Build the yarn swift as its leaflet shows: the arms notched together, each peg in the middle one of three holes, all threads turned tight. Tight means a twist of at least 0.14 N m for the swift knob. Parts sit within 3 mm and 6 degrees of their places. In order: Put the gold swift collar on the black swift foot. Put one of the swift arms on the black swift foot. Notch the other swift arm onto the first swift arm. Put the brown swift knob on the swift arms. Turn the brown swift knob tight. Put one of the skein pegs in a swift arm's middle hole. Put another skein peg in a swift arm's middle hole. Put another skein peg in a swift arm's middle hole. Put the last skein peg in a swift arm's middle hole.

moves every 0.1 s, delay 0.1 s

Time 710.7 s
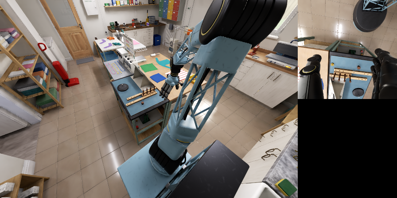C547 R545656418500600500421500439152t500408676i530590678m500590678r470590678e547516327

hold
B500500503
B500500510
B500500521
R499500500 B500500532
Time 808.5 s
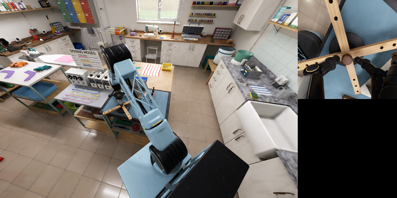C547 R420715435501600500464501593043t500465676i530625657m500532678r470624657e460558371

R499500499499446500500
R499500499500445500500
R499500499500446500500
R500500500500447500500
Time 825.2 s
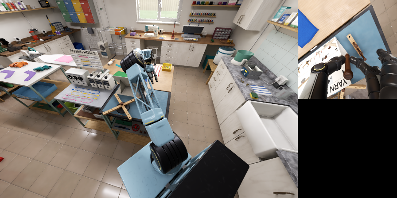C547 R496674497504600495563493422008t500483675i530594677m500515678r470594676e474574390

R455466490
R452471489
R450477488
R447484487
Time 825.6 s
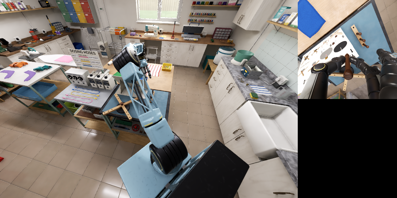C547 R477659493505600495563493422008t500483675i530594677m500515678r470594676e467568383

R446490486e477500485
R445499485e475504486
R446507485
R448515485500500501500
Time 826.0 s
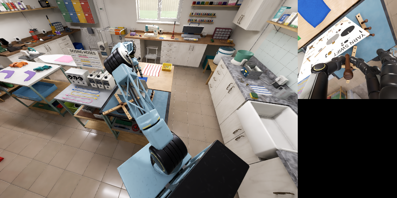C547 R454655487505600495563493422008t500483675i530594677m500515678r470594676e457568376

R450522485501501503500
R453528485502501503500
R455532485502501502500
R456533485
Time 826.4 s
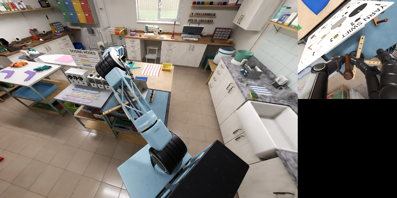C547 R433663480502600496562495422008t500483675i530594677m500515678r470594676e448571371

R456533485
R457535486500500501500
R459537486
R464541488
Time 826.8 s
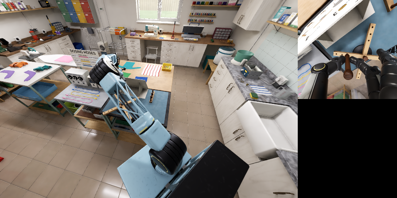C547 R414678474501600497562496421008t500483675i530594677m500515678r470594676e439578368

R469545489e481528496
R478548493e485529500
R485548495
R492539498
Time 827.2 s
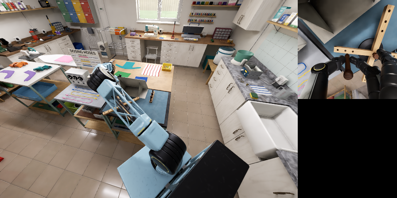C547 R401697470502600496562496421008t500483675i530594677m500515678r470594676e432589367

R497527499
R499513500
hold
hold
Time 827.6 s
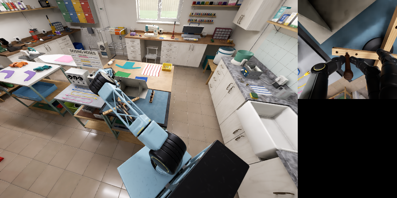C547 R399709469501600496562497421008t500483675i530594677m500515678r470594676e430596369

hold
R501500500
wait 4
R499501499
R499503499
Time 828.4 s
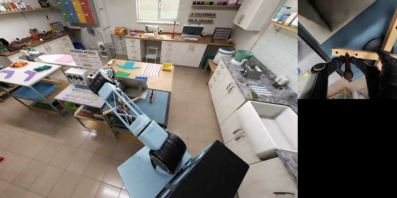C547 R399709469501600497562497421008t500483675i530594677m500515678r470594676e430596369

R499505499
R500507500
R500508500
R500509500
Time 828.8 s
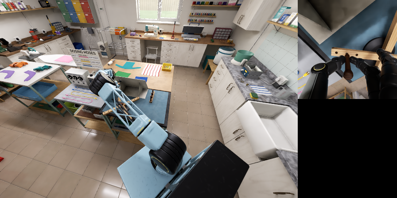C547 R399711469501600497562497421008t500483675i530594677m500515678r470594676e430597369

R500508500
R500508500
R500505500
R500503500
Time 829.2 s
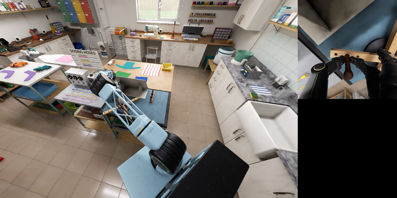C547 R399715469501600497562497421008t500483675i530594677m500515678r470594676e430599370

hold
R501500500
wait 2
Rt500508497m500486494
Rt500503499m500495498
Rt500499500m500501500
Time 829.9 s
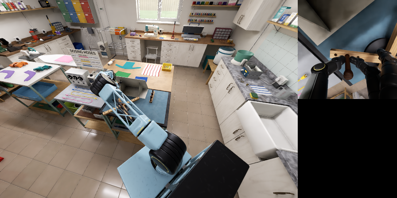C547 R399716469501600497562497421008t500483675i530594677m500515678r470594676e430600370

hold
Rt500499500
Rt500499500m500500499
Rt500497500i500502499m500503500r500502499
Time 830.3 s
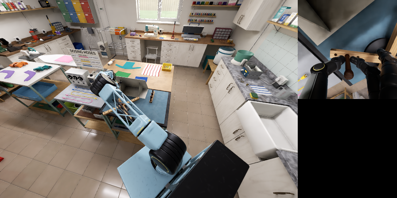C547 R399716469501600497562497421012t500482676i530594677m500517678r470594676e430600370

Rt500492500i500511494m500507500r500511495
Rt500489500i500519490m500510500r500520489
Rt500490500i500520488m500509500
Ri500516489r500515490
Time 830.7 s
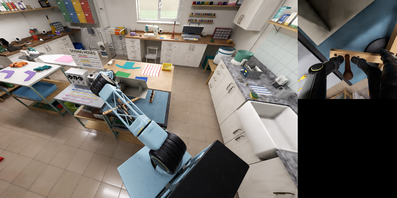C547 R399716469501600497562497421024t500475676i530605672m500523678r470604671e430600370

Rt500497500i500506495r500511492
R500498500i500506495r500509493
R500487500r500507495
R500473500
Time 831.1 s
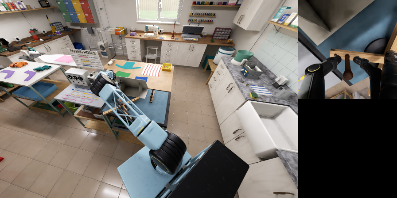C547 R399716469501600497562497421036t500469676i530616665m500528678r470620660e430600370

R501457500i500505496
R504449500i500505496
R519454498i500505496
R536466497i500505495
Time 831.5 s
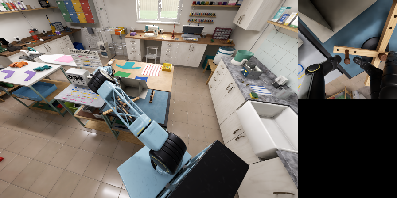C547 R399700469501600497562497421036t500469676i530620662m500528678r470625657e431590367

R550477497e511469492
R554483496i500504496e512472494
R555486495i500503497
R555485495i500503497
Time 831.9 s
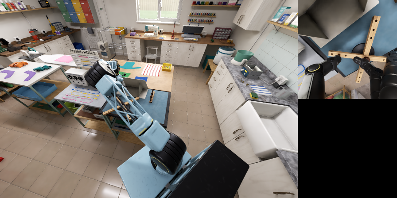C547 R418688467500600497562498421036t500469676i530620661m500528678r470625657e436576363

R556485496
R556486496i500503497
R556486496i500503497
R556486495i500503497
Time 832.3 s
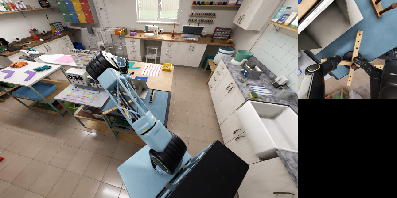C547 R441682466500600497562498421036t500469676i530619662m500528678r470625657e445564363

R556486495499501499500i500506494
R555486496499502498500
R555486497498506497500
R555486496497508497500
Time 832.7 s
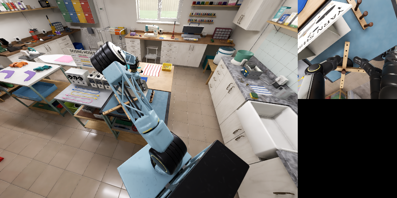C547 R465676464501600497561497421036t500469676i530618663m500528678r470625657e454555363

R555486496498506498500
R555488498
R554499505
R548511515
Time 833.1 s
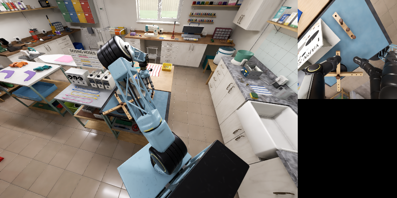C547 R488671463503600494554494416036t500469676i530619662m500528678r470625657e462551365

R535528524
R522540526
R512550519
R506555511e497534524
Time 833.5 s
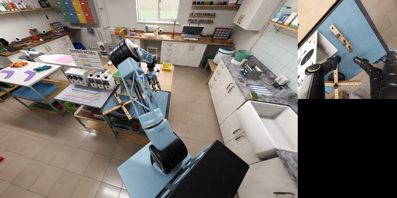C547 R504681471503600493554493416036t500469676i530619662m500528678r470625657e469559377

R503557504e495532520
R500557501
R499557500
R499554500
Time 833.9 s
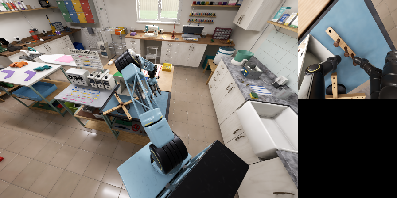C547 R506705474503600493554492416036t500469676i530619662m500528678r470625657e469574387

R499544500
R499531500
R499516499
hold
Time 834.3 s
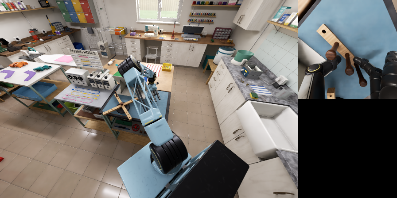C547 R506724474503600494554493416036t500469676i530619662m500528678r470625657e469584393

hold
hold
hold
Rt500502500m500498500
R500500500t500505500m500495500
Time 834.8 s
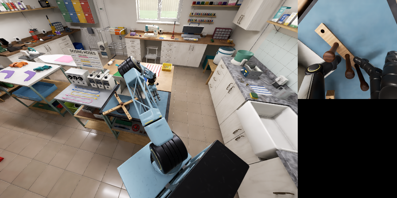C547 R506725474503600494554493416036t500469676i530619662m500528678r470625657e469585393

Rt500505500m500495500
Rt500505500m500495500
Rt500505500m500495500
Rt500505500m500495500
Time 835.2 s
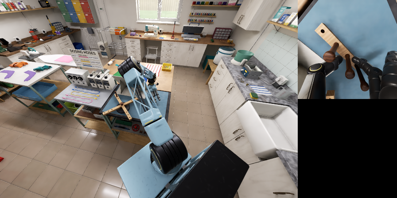C547 R506725474503600494554493416025t500475676i530619662m500523678r470625657e469585393

Rt500505500m500495500
Rt500505500m500494500
Rt500505500m500495500
Rt500505500m500494500
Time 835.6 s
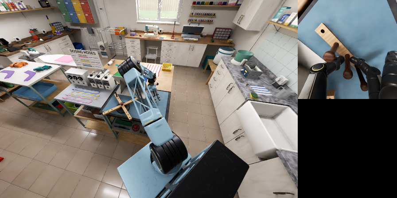C547 R506725474503600494554493416014t500480676i530619662m500517678r470625657e469585393

Rt500501500m500498499
Rt500504498i500505496m500492496r500498502
R501500500t500508496i500501499m500485493r500494505
Rt500511495i500496503m500482492r500493506
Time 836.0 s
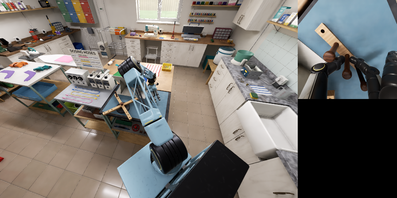C547 R506725474503600494554493416010t500482676i530620661m500515678r470624658e469585393

R500499500i500492506r500492506
R499493500i500493505r500492506
R499487500i500497502r500492506
R500484499i500499500r500492505
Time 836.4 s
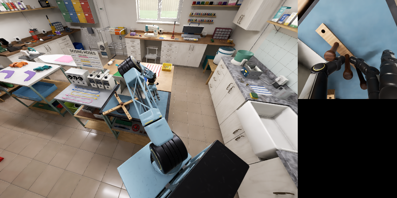C547 R506723474503600494554493416008t500483675i530608670m500514678r470614666e469584393

R500484500r500492505
R500489500r500492505
Ri500504497r500492505
hold
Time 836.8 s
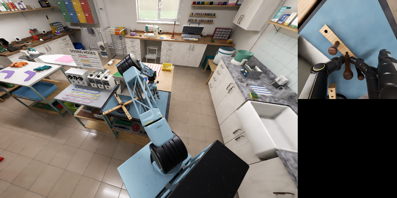C547 R506718474503600494554493416008t500483675i530603674m500514678r470605672e469580391

hold
hold
R500486500
R500470499
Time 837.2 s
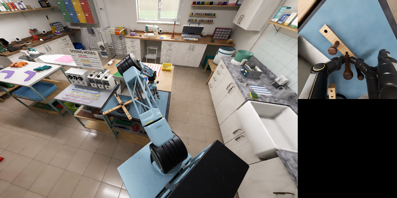C547 R506718473503600494554493416008t500483675i530602674m500514678r470600675e469580391

R500457495
R501454489
R502460476500499500500
R499470463500498500500
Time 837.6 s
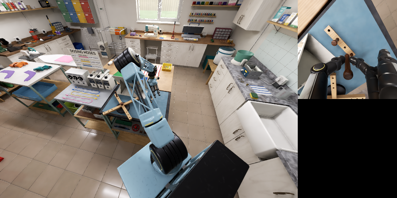C547 R506700471503600495554494416008t500483675i530602674m500514678r470600675e469570385

R489482456500497500500
R477492456499496500500
R467502460499495499500
R461506463500495499500
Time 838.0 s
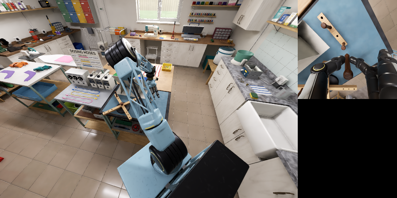C547 R500694453503600496559495419008t500483675i530602674m500514678r470600675e465555372

R459507464500495500500
R460506465500496500500e480491473
R461507466499496500500e480493474
R460507466499495500500e483492474
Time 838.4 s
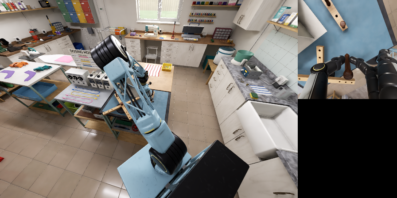C547 R483697438504600497564495423008t500483675i530602674m500514678r470600675e457550359

R460506465500495501500e485491473
R461506465500496501500e486492473
R460507465500496501500
R461507466500496500500
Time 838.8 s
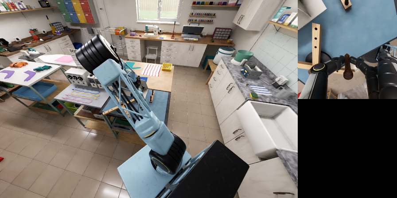C547 R466699423503600497569496428008t500483675i530602674m500514678r470600675e450546348

R461506465500495500500
R461507465500495501500
R464511468
R469514473500498500500
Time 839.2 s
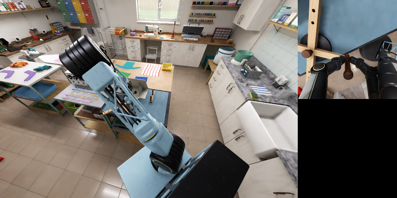C547 R450702408503600498574497432008t500483675i530602674m500514678r470600675e445544337

R479517483
R490517492
R499512499
R500505500499500501500
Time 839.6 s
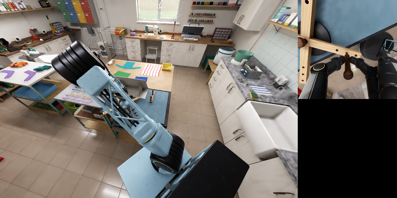C547 R443709402504600498574496433008t500483675i530602674m500514678r470600675e440547333

hold
hold
hold
R501500501
hold
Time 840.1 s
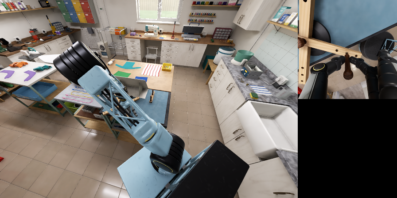C547 R443710402503600497574496433008t500483675i530602674m500514678r470600675e440547335

hold
R500499500501500500500
hold
hold
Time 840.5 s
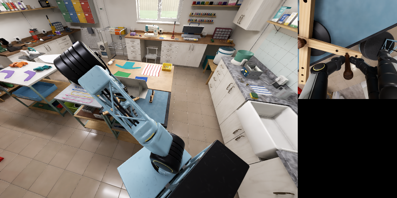C547 R443710402503600498574496433008t500483675i530602674m500514678r470600675e440547335

R501501500
R500503500
R500505500
R499507501
